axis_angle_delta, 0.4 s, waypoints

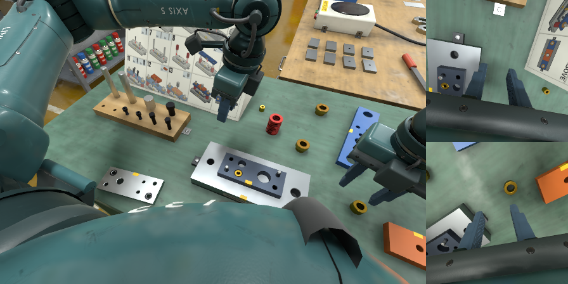R 341 -153 82, 0 0 -100, -32 -95 0, 41. L 403 135 110, 1 17 -99, 100 -3 1, 32. Base. Head 24 52. Camera 98 30 408, 56 25 -79, 41 -91 0

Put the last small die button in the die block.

right position: 0.6 -3.4 -3.3; rotation: -0.03 -0.02 1.00 5.3
left position: 7.0 -6.2 -1.0; rotation: 0.96 0.03 -0.28 1.7
base: 0.0 0.0 0.0
